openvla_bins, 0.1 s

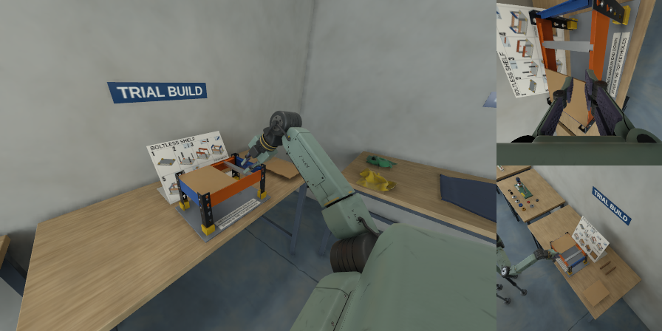R -4 0 657, -45 49 75, 54 82 -20, 20. Base. Head -45 26. Camera 530, 0 -90 -44

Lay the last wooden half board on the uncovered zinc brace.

128 128 128 128 128 128 42 128 114 128 128 128
